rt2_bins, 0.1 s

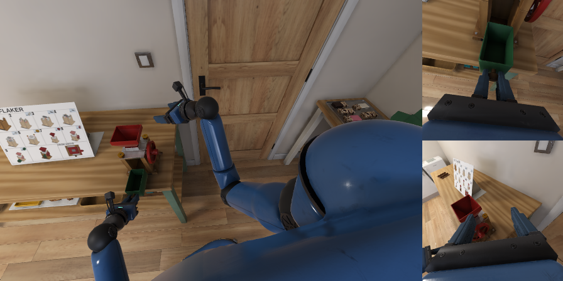R 622 -113 325, 75 47 -45, 53 -85 0, 78. L 478 143 50, 69 -31 -66, -41 -91 0, 20. Base. Camera 97 -37 761, 55 -30 -78, -48 -88 0

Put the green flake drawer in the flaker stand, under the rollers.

0 128 128 128 128 128 128 43 130 127 128 129 128 129 229 128 128 128
